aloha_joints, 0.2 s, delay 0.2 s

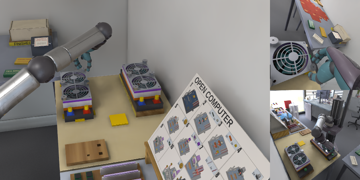R joints -12 64 43 26 -1 98 -91, 595 325 100, 0 0 -100, -58 82 0, 37, tips 15 21 124, 24 72 125, 6 73 126, -10 40 66, -21 39 59. Torso joints 501. Base. Camera 246 -1001 848, 36 76 -54, 91 -41 2
[-0.213, 1.118, 0.757, 0.447, -0.018, 1.715, -1.585, 0.38, 0.015, 0.021, 0.124, 0.024, 0.072, 0.125, 0.006, 0.073, 0.126, -0.010, 0.040, 0.066, -0.021, 0.039, 0.059, 0.501, 0.000, 0.000, 0.000]

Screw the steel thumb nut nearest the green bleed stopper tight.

[-0.214, 1.121, 0.756, 0.442, -0.018, 1.720, -1.584, 0.25, 0.015, 0.032, 0.124, 0.024, 0.062, 0.125, 0.006, 0.062, 0.125, -0.010, 0.040, 0.066, -0.021, 0.039, 0.059, 0.501, 0.000, 0.000, 0.000]
